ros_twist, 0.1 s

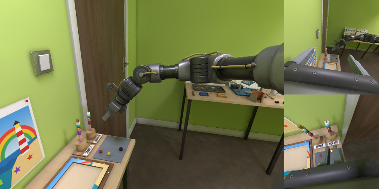R 722 -303 143, 54 30 -79, 48 -88 0, 11. L 536 147 503, 45 -86 -24, -89 -44 -9, 110. Camera 180 79 524, 59 -71 -37, -76 -65 2

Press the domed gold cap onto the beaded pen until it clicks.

right_twist: {linear: {x: 0.144, y: 0.078, z: 0.125}, angular: {x: 0.00, y: 0.00, z: 0.00}}
right_gripper: {position: 0.000}
left_twist: {linear: {x: 0.000, y: 0.000, z: 0.000}, angular: {x: 0.00, y: 0.00, z: 0.00}}
left_gripper: {position: 0.110}
